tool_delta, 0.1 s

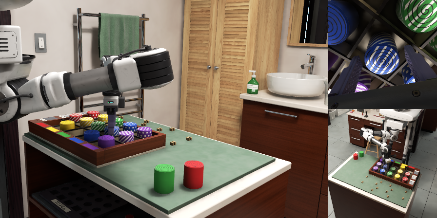R -174 325 1134, 0 100 0, -8 0 100, 68. Base. Camera 405, 1 22 98, 100 -3 0

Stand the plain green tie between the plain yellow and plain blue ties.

R498495485500500500508 B500500500
